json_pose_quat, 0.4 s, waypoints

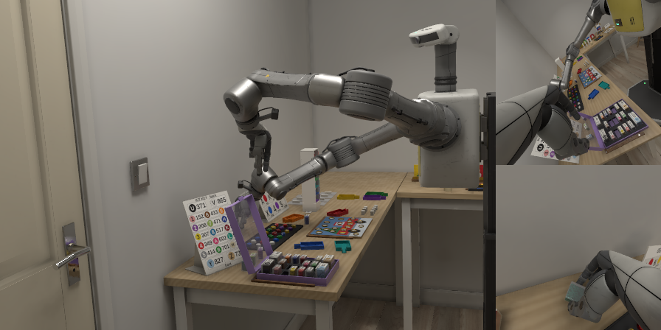R 811 -95 44, 18 19 -97, 69 -72 -1, 17, tips 15 27 134, 16 73 135, 7 47 71, -11 45 62. L 523 392 347, 1 -1 -100, -7 100 -1, 23, tips 14 -23 134, 16 -79 135, 7 -47 80, -11 -43 71. Base. Camera -16 1855 609, 37 -92 -16, -93 -36 -6
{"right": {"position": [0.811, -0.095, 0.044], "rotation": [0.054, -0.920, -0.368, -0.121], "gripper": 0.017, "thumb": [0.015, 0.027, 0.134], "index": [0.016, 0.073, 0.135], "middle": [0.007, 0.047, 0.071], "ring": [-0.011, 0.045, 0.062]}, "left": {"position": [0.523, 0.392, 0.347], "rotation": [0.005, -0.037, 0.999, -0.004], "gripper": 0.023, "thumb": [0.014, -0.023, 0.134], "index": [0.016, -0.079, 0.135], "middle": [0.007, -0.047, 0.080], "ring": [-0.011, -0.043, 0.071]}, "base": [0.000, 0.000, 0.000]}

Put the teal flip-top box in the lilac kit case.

{"right": {"position": [0.797, -0.087, 0.051], "rotation": [0.066, -0.892, -0.432, -0.117], "gripper": 0.002, "thumb": [0.016, 0.040, 0.131], "index": [0.018, 0.062, 0.132], "middle": [0.007, 0.048, 0.068], "ring": [-0.011, 0.047, 0.060]}, "left": {"gripper": 0.024}}
